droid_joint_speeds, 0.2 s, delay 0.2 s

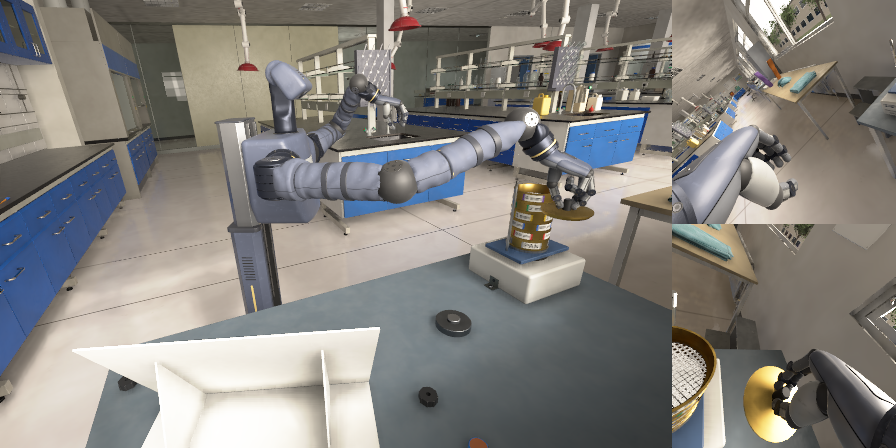R joints 91 24 -65 49 -131 74 -145, 782 -260 296, 10 -2 -99, 97 -24 10, 10, tips 15 33 124, 24 58 125, 6 59 125, -10 42 56, -22 41 51. L joints 107 78 -56 128 79 -101 55, 420 345 427, 26 5 -97, -94 -21 -26, 24, tips 15 -27 124, 21 -66 126, 4 -66 125, -13 -67 122, -27 -69 109. Torso joints 624. Base. Camera 337 -1061 574, -12 92 -38, 99 11 -5

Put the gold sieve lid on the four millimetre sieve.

[0.23, -0.39, -0.04, -0.23, 0.02, 0.11, 0.10, 1.00, 0.000, 0.000, 0.000, 0.000, 0.000, 0.000, 0.000, 0.000, 0.000, 0.000, 0.000, 0.000, 0.000, 0.000, 0.000, 0.00, -0.01, 0.00, 0.00, 0.00, -0.01, 0.00, 0.75, 0.000, 0.000, 0.000, 0.000, 0.000, 0.000, 0.000, 0.000, 0.000, 0.000, 0.000, 0.000, 0.000, 0.000, 0.000, 0.000, 0.000, 0.000, 0.00]
